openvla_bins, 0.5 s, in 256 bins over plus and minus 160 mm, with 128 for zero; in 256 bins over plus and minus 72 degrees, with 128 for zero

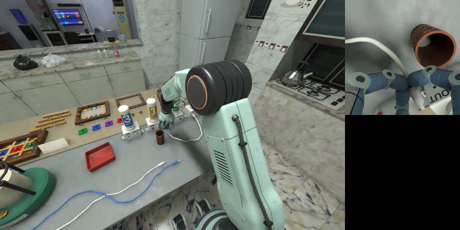R -32 87 739, 0 73 68, -76 -44 48, 2, tips 0 0 132, 12 10 132, -9 5 131. Base. Camera 678, 0 -73 -68

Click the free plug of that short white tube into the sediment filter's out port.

112 149 171 128 139 138 9 128 131 125 124 126 124 132 125 124 128 128 128
